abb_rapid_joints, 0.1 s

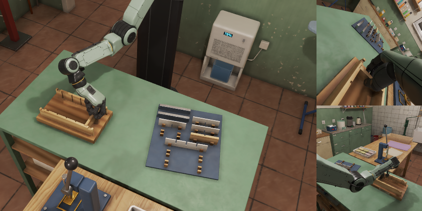R joints 39 39 60 39 -99 -110, 637 -293 75, 22 -9 -97, 31 95 -2, 13, tips 19 40 149, 30 72 150, 8 72 150, -13 51 67. Torso joints 730. Base. Camera 1602 -65 1333, -64 4 -77, -2 100 7
MoveAbsJ [39.1,38.7,59.8,38.6,-98.6,-109.6], vmax, fine, tool0;
g_MoveTo 12.6;
Set_thumb [19.0,40.3,148.9];
Set_index [30.4,72.5,149.7];
Set_middle [8.4,71.5,149.9];
Set_ring [-13.4,51.3,67.2];
Set_torso [730.0];
Set_base [0.0,0.0,0.0];

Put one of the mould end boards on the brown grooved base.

g_MoveTo 22.6;
Set_thumb [19.0,34.9,148.9];
Set_index [30.5,76.9,149.8];
Set_middle [8.4,76.5,149.9];
Set_ring [-13.4,48.3,74.2];
Set_base [-0.1,0.0,0.0];
